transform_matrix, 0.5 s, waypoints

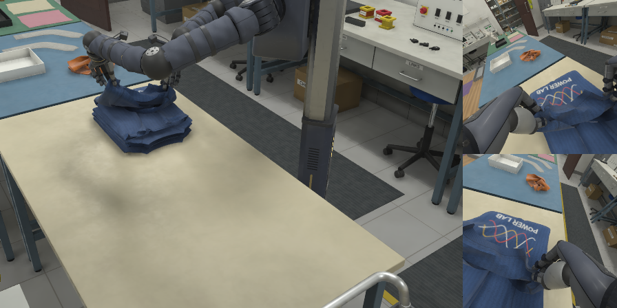R 474 58 964, 8 35 -93, 56 -79 -25, 0, tips 16 37 126, 23 51 126, 4 53 126, -12 47 122, -28 49 109. L 613 187 1017, -23 -14 -96, -70 71 6, 0, tips 14 -39 126, 17 -54 126, 5 -51 127, -13 -47 122, -28 -49 109. Base. Camera -311 1665 1783, 26 -80 -54, -95 -31 0
right matrix: 0.826 0.558 0.084 0.474 0.499 -0.792 0.352 0.058 0.263 -0.249 -0.932 0.964; gripper: 0.000; thumb: 0.016 0.037 0.126; index: 0.023 0.051 0.126; middle: 0.004 0.053 0.126; ring: -0.012 0.047 0.122; little: -0.028 0.049 0.109
left matrix: -0.674 -0.702 -0.230 0.613 -0.690 0.710 -0.144 0.187 0.264 0.062 -0.962 1.017; gripper: 0.000; thumb: 0.014 -0.039 0.126; index: 0.017 -0.054 0.126; middle: 0.005 -0.051 0.127; ring: -0.013 -0.047 0.122; little: -0.028 -0.049 0.109
base: 0.000 0.000 0.000

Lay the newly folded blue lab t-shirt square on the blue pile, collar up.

right matrix: 0.687 0.716 0.124 0.465 0.654 -0.683 0.325 0.054 0.317 -0.142 -0.938 0.976; thumb: 0.018 0.070 0.111; index: 0.019 0.034 0.118; middle: 0.005 0.044 0.121; ring: -0.012 0.048 0.122; little: -0.028 0.050 0.109
left matrix: -0.688 -0.690 -0.225 0.607 -0.671 0.722 -0.167 0.200 0.278 0.036 -0.960 1.010; thumb: 0.019 -0.072 0.110; index: 0.019 -0.035 0.119; middle: 0.005 -0.039 0.121; ring: -0.013 -0.048 0.121
